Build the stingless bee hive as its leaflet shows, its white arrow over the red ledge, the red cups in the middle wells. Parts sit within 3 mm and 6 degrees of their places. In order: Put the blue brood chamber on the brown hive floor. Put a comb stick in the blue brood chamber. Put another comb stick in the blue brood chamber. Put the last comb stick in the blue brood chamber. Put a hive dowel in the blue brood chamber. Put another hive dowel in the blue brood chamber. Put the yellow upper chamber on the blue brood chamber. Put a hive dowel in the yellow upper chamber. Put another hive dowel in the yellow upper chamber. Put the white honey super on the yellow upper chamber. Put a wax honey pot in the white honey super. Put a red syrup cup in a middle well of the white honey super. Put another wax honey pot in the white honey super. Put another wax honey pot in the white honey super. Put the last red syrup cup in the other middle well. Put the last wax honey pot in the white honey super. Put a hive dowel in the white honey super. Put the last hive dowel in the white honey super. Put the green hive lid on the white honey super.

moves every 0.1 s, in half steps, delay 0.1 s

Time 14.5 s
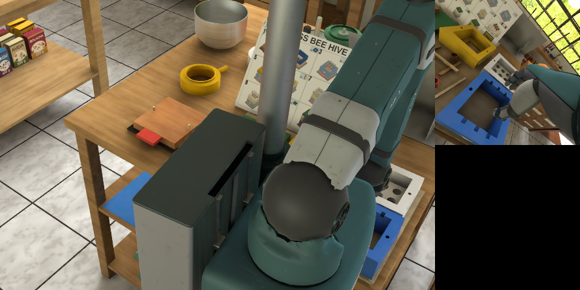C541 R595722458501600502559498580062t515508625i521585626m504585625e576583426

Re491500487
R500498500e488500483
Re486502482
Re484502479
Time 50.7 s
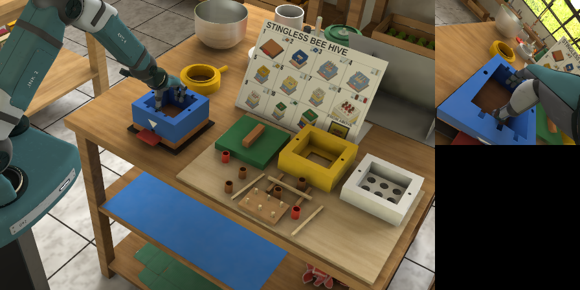C541 R470740570500600502561498580071t516506625i521591625m504593625e422622497

R501500503t500501500i500496500m500495500
Rt500498500i500501500m500499500
Rt500510500i500494500m500495500
Rt500502500i500499500m500498500
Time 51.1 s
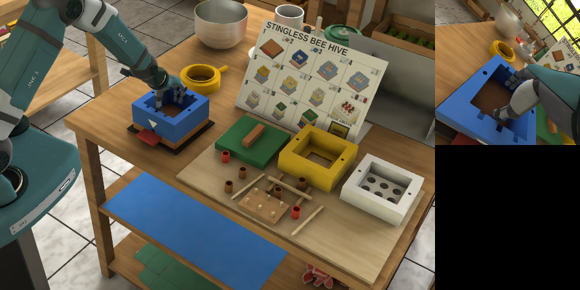C541 R471741571500600502561498580066t515506625i521587626m504587625e422622497

Rt500506500i500495500m500497500
R500492500t500497500i500502500m500501500
R500482500
R499470497
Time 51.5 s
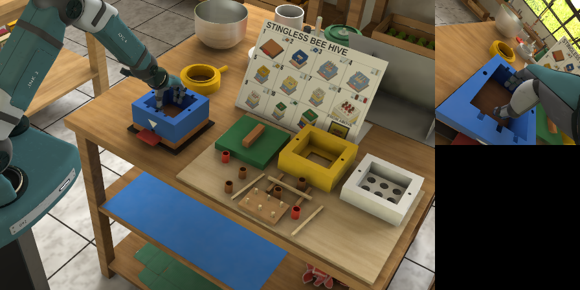C541 R471740571500600502561498580059t515511625i521584626m504585625e422622496

R499462497
R500460500
R500464500
R500470500
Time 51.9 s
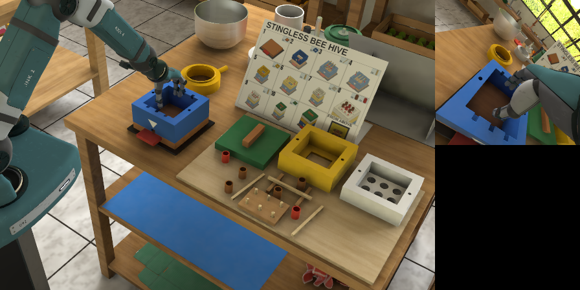C541 R471732571500600502561498580062t515509625i521585626m504585625e419618493

R500478500
R500488500
hold
hold
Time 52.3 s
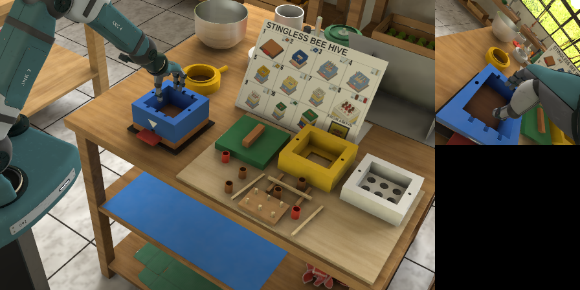C541 R471728571500600502561498580062t515509625i521585626m504585625e418616492

hold
Rt500497500i499503500m500495498
Rt500491500i498510500m500481490
Rt500484500i496515500m501462470
Rt500483499i495514499m502465456
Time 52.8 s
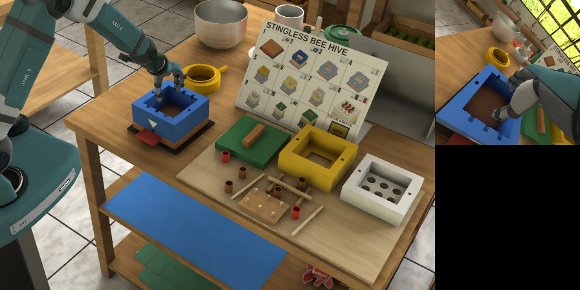C541 R471729571500600502561498580065t515500625i519595626m504564614e418616492

Rt500488498i496510498m502479461
hold
Rm500499492
hold
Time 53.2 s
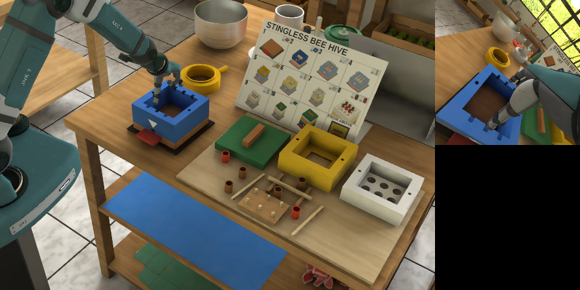C541 R471729571500600502561498580071t515488623i515605624m506543575e418616492

R501500498t500505501i500491501
R510498489500502500500t500511501i500484501
R520498476500506500500t500515501i500485501
R536498462500510500500t500512500i500487500
R549498448500514500500t500511500i500487500
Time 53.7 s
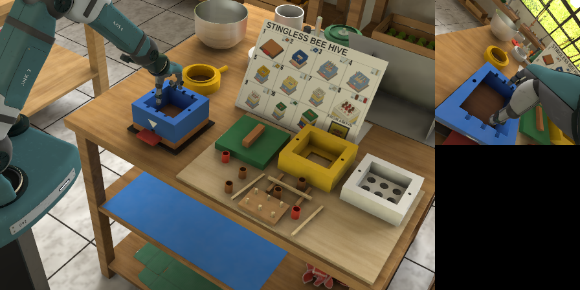C541 R473728568500600502563499578051t515501625i515589625m506543574e420616490

R563498435501516498500t500512500i500488500
R572500426501518498500t500512500i500495500
R576510421501520498500t500511500i500495500
R576520421501520498500t500501500i500496500
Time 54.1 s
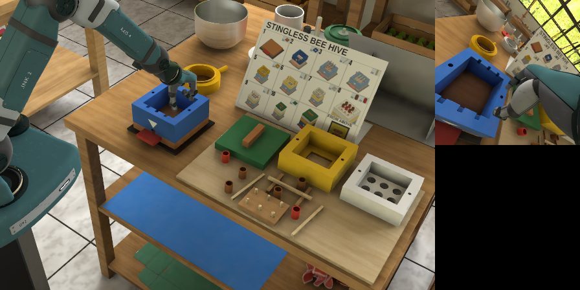C541 R486728554501600503572498570031t515514625i515577625m506543574e424615485

R576528421499518497500t501509499i501486498m500500497
R576532421499518497500t500501500i500497500m500501500
R573534422499518497500t501512498i501490498m500500498
R573536422499518497500t499499500i499506501m500500502
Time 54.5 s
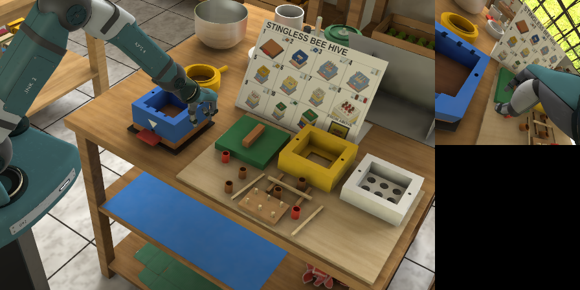C541 R501734539502600503580497559021t515520624i516569625m506544573e433619481

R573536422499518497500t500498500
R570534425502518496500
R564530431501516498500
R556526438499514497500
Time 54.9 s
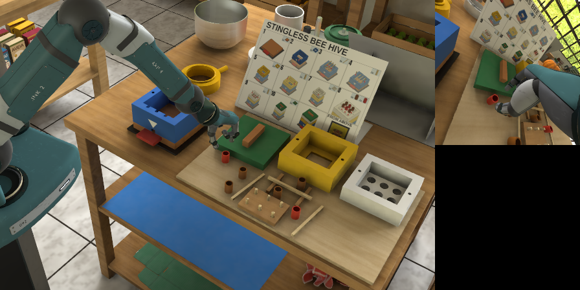C541 R516742524504600503587495549024t515520624i515574625m506543574e441624477

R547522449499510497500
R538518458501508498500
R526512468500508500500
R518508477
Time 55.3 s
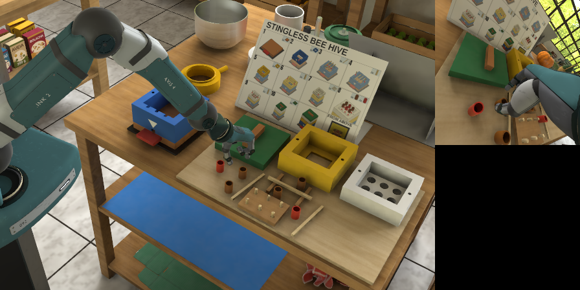C541 R525746515505600502591495542024t515520624i515574625m506543574e446628474

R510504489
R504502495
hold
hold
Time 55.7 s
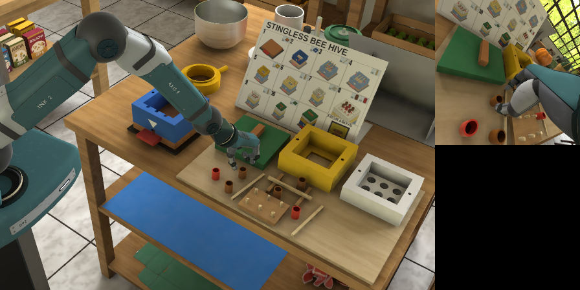C541 R527747513505600502591495541024t515520624i515574625m506543574e447629474

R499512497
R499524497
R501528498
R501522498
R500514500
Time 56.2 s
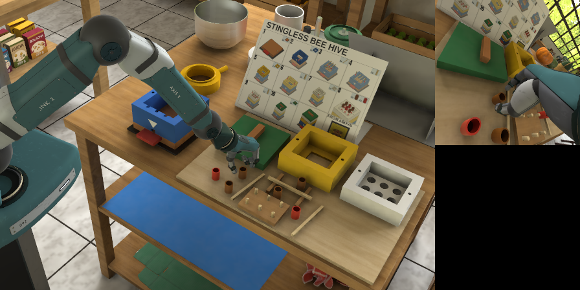C541 R527751513505600502591495541024t515520624i515574625m506543574e449632475

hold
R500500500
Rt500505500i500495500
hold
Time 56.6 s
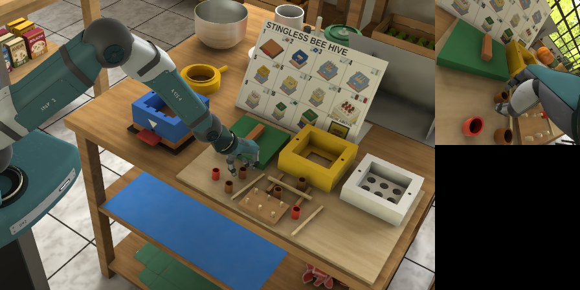C541 R527752513505600502591495541023t515520624i515573625m506543574e450632475

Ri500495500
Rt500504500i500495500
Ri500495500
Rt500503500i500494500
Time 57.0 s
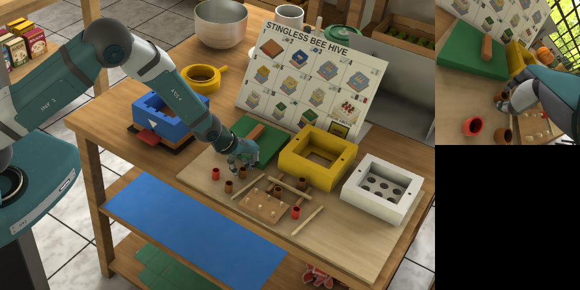C541 R527752513505600502591495541015t515526624i515567626m506543574e450632475

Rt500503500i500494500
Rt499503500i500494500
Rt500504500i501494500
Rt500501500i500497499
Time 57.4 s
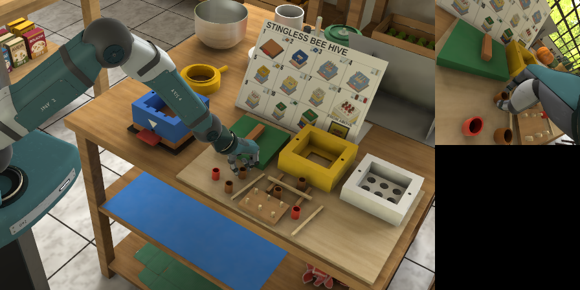C541 R527752513505600502591495541010t515528624i515562626m506543574e450632475

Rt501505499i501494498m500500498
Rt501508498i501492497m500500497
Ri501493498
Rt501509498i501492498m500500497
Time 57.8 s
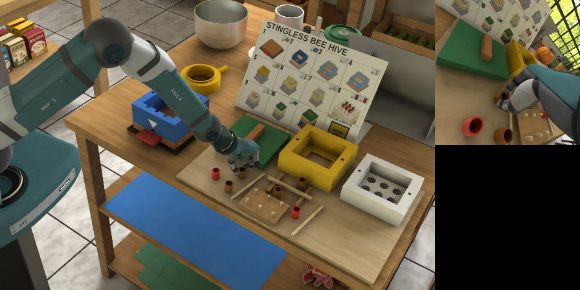C541 R527752513505600502591495541009t515528624i516560625m506544572e450632475

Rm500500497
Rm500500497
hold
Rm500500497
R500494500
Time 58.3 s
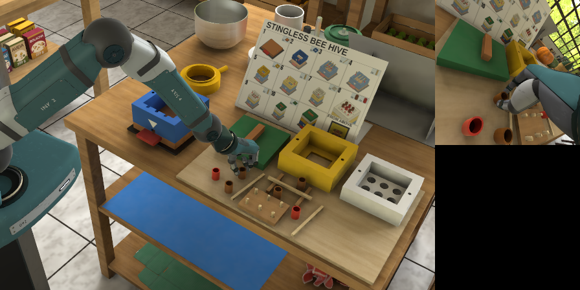C541 R527752513505600502591495541009t515528624i515560626m506544568e450632475

R498488499
R491482500m500500497
R479480501
R460484505500496500500
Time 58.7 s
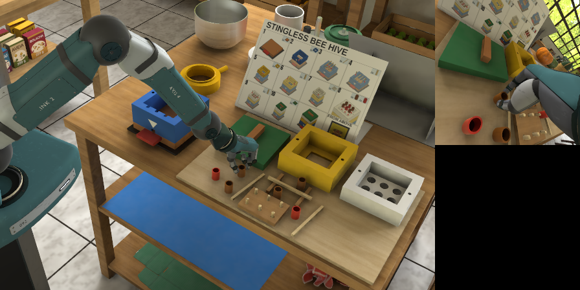C541 R525749513505600502591495541009t515528624i515560626m506544565e448629474

R445490509500494500500m500501498
R436496509500492500500
R436498509500492500500
R443500508
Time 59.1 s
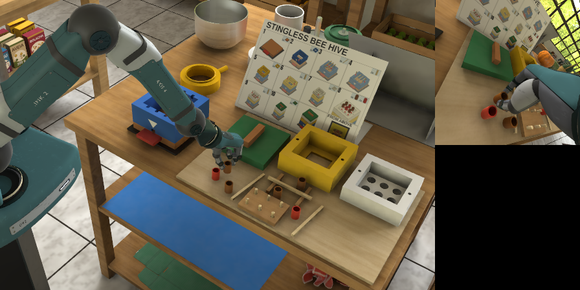C541 R513748514505600502589494545010t515528624i515560626m506545563e442624475

R452502508499494502500
R464502505
R476502504
R487502505500498500500
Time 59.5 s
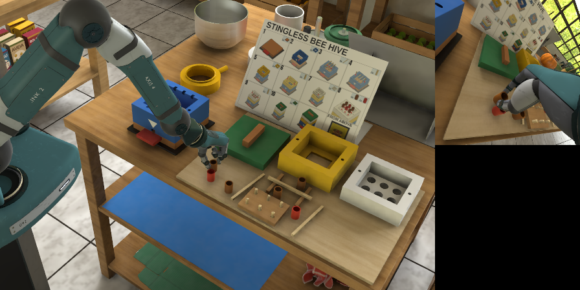C541 R505748515505600502588495548010t515528624i515560626m506545563e440621476

hold
R499500502500500500500
hold
hold
R501502498501502503500
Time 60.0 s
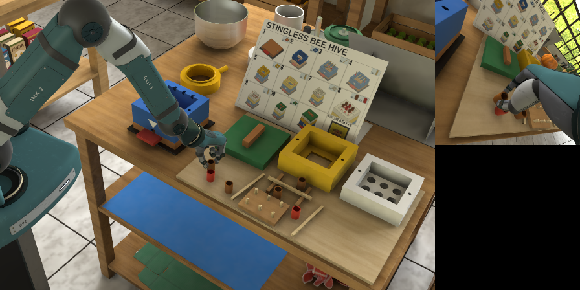C541 R504748516505600502587495548010t515528624i515560626m506545563e439621476

R501506498500502504500
R499508497
R498508499
R500508500
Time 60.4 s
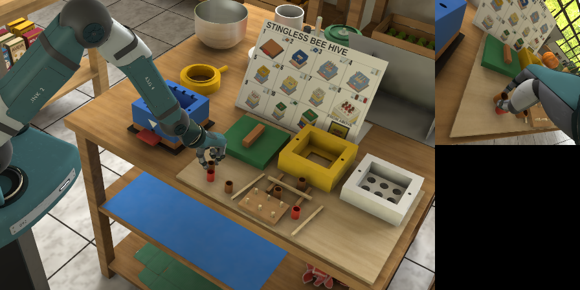C541 R504750516503600502588497547010t515528624i515560626m506545563e440622476

R500510500
R501510498
R501508498
R500504500
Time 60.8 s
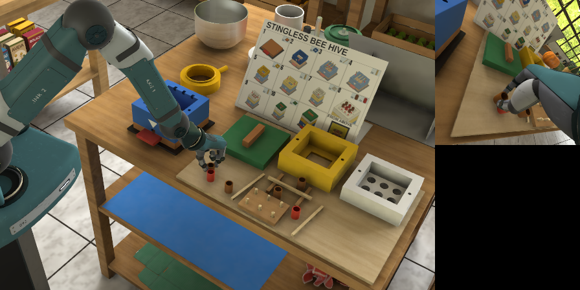C541 R504752515503600502588497547010t515528624i515560626m506545563e441624477

hold
hold
hold
R500496504
R499492511500498500500
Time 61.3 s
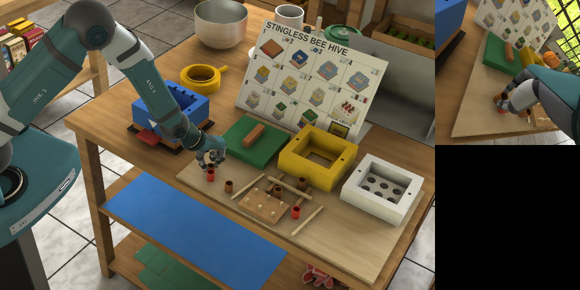C541 R504752516503600502588497547010t515528624i515560626m506545563e441624477

R499492524500496500500
R499496535500494500500
R500500542500492500500
R500502542500492500500
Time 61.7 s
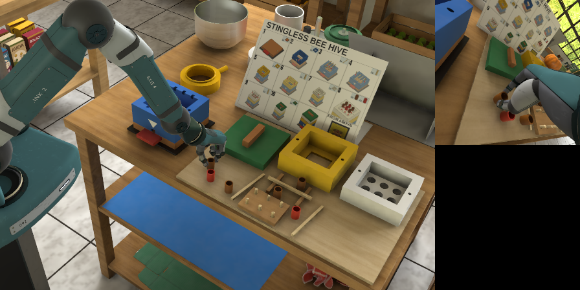C541 R504751522503600502586497551010t515528624i515560626m506545563e440624479

R499504530
R498506519
Rt502509498
R499504502
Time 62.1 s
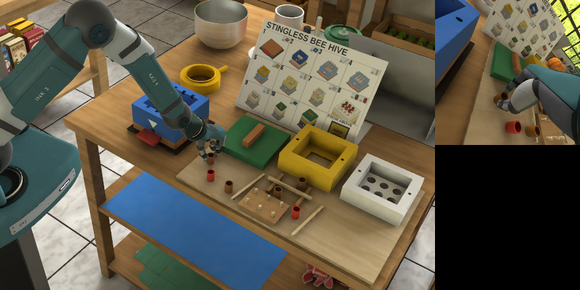C541 R504752527502600502585497553010t515528624i515560626m506545563e441626482

R500502500500500500500
hold
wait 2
Rt500505499i500496499
Rt499500500i500499500
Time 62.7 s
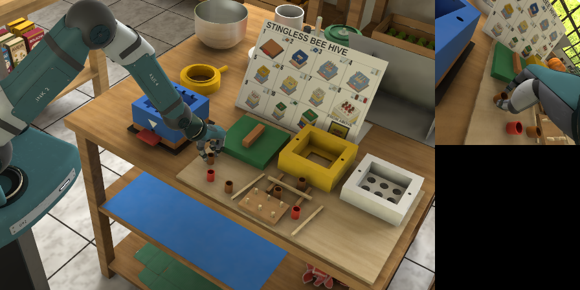C541 R504752527502600502585497553010t516528624i515561626m506545563e441626482

Rt500498500i500502500
R498500499t500496500i499504500
R496500498t501496500i500505500
Ri500505500m500500501
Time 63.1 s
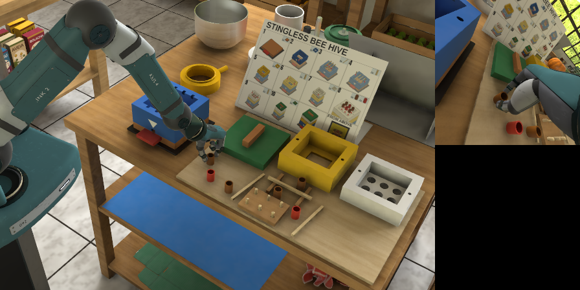C541 R504752527502600502585497553015t516524625i515564626m506545563e441626482

R498494499t500501500m500501503
R499486497t499502500m500500505
R501478498m500499505
R500472500m500497506
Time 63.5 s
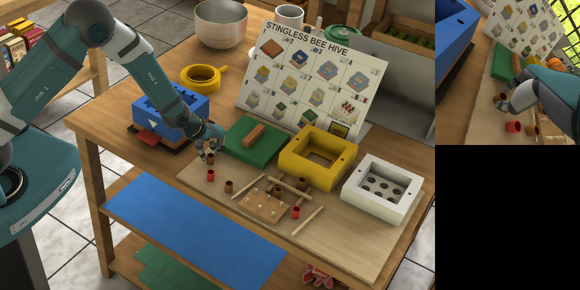C541 R504750526502600502585497553016t516525625i515568626m506545568e439624481

R500474500m500498505
R500478500
Rm500500502
R500496500m500501502
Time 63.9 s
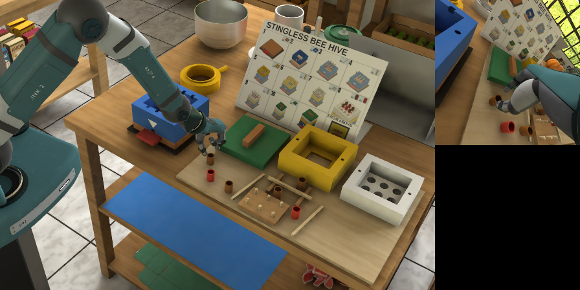C541 R504746526502600502585497553015t516525625i515568626m506543572e437622480

hold
hold
Rt504502500i500502500m500500502
Rt527514497i500518500m499499514
Rt546534485i504551490m497528545
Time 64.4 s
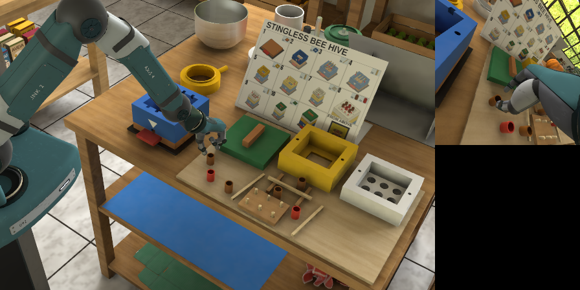C541 R504746526502600502585497553014t523528625i515572626m506542578e437622480

Rt546551469i508563479m495581545
Rt522559457i509551476m499602516
Rt497549462i508526483m501579487
Rt487531475i504510492
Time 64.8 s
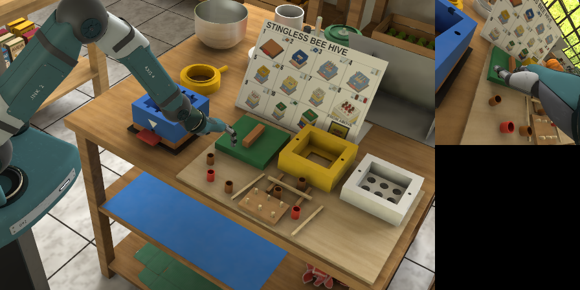C541 R504746526502600502585497553032t568591583i524637604m504638615e437622480

Rt493511490i501499501m501508494
Rt497495504i494477517m499480512
Rt495479513i491445526m499432515
Rt484465514i492424518m501404482
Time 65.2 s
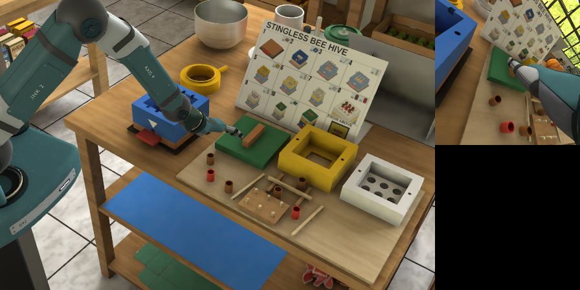C541 R504746526502600502585497553007t558595581i520613621m503621622e437622480

Rt471457504i498436504m503423455
Rt469461497i501463496m503463454
Rt479476495m501492477
Rt490488495m500499492
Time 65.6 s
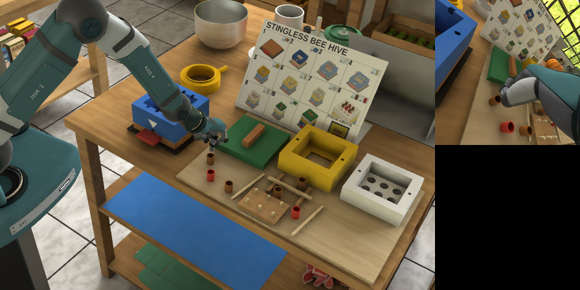C541 R504746526502600502585497553000t530552586i518542622m506544577e437622480

Rt492493497i499504501m500500497
R506498496t493496494
R517494493500502500500t493493497i498507502
R533494487501506498500t493495494i497508503
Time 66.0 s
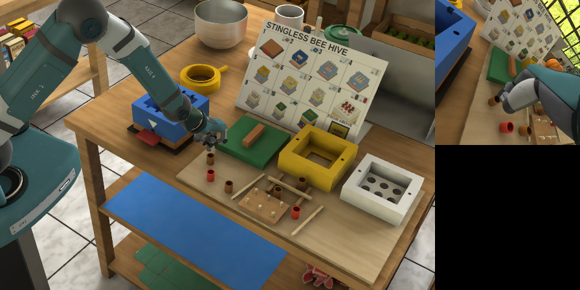C541 R505745526503600502585497552000t530549586i519539621m506544574e438622479

R548498479501508498500t494494496i497509503
R564504473502510496500t494495494i496510503
R578508467503512493500t494494495
R586512464504512491500t495494494i496511504
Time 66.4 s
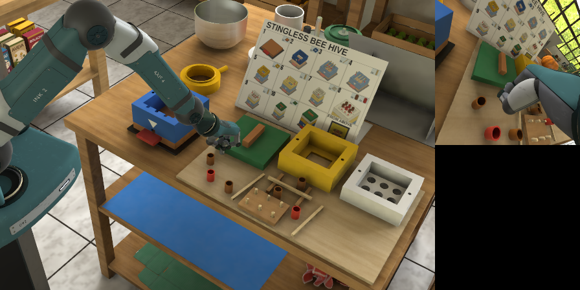C541 R518746521505600503588494546000t530545585i518541622m506544574e443626477

R587512462503512490500t495494496
R580510463502510492500t498498497i497506501
R571510468502510492500t499499499
R558512472503508495500t498500499i498502500
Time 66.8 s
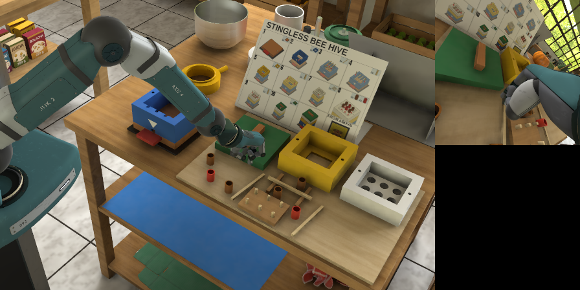C541 R534748515511599505591488539000t524542581i517548624m506544574e450633474

R547514476502506496500t498501499
R535516483i499502501
R521516488501502498500t499501499
R510514494
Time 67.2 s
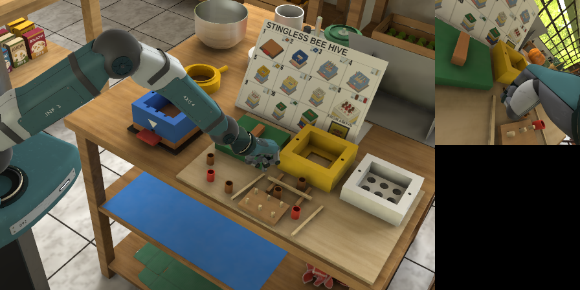C541 R542751511512599505592487536000t522542581i517548625m506544574e454638473

Rt499501499
hold
Ri500499500
R500500500500500500500t499501500
R500506500
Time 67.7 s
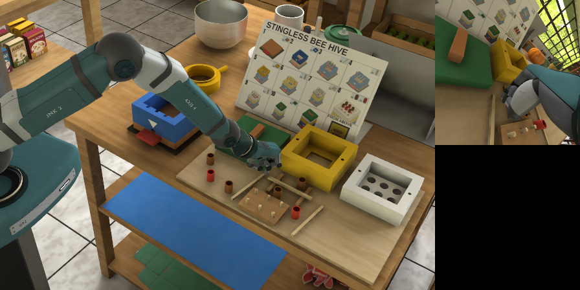C541 R543752511513599505592486536000t521543581i517548625m506544574e455639473

R499516497t500501500
R499522497
R499522497
R496516505
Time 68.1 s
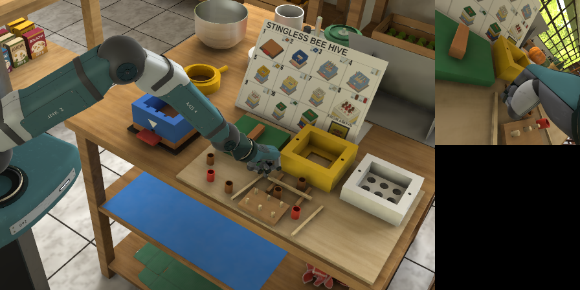C541 R543756511513599505592486536000t521544580i517547624m506544574e456641474

R488510512500498500500
R482504518500496500500
R480500519500496500500
R478498518500496500500
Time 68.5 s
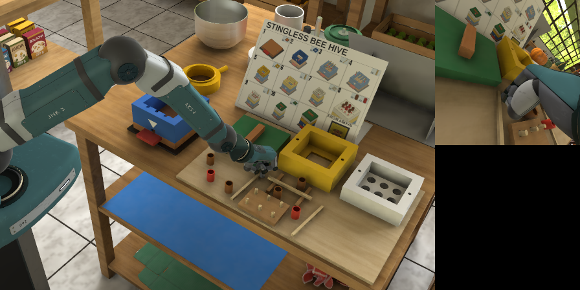C541 R540757514513599505592486538000t521544580i517547624m506544574e455641475

R478498518500496500500
R476500517500496500500
R474500516500496500500
R475500515500496500500
